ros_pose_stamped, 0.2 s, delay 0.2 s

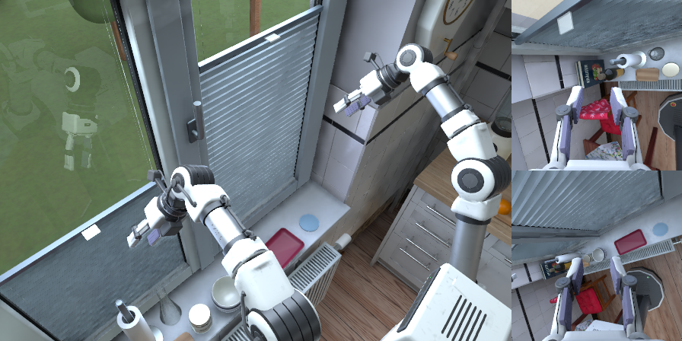R 600 -342 1495, 44 41 -80, -21 -82 -53, 38. L 609 289 1420, 26 54 -80, -8 -81 -58, 39. Camera 123 361 2169, 50 -41 -76, -61 -79 2
right_pose: {position: {x: 0.6001, y: -0.3425, z: 1.4947}, orientation: {x: -0.934, y: 0.165, z: -0.191, w: 0.252}}
right_gripper: {position: 0.0382}
left_pose: {position: {x: 0.6093, y: 0.2887, z: 1.4197}, orientation: {x: -0.945, y: 0.079, z: -0.111, w: 0.297}}
left_gripper: {position: 0.0388}

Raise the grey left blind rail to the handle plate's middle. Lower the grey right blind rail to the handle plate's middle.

right_pose: {position: {x: 0.6353, y: -0.3128, z: 1.5357}, orientation: {x: -0.866, y: 0.232, z: -0.260, w: 0.359}}
left_pose: {position: {x: 0.6281, y: 0.3068, z: 1.4056}, orientation: {x: -0.889, y: 0.116, z: -0.156, w: 0.415}}
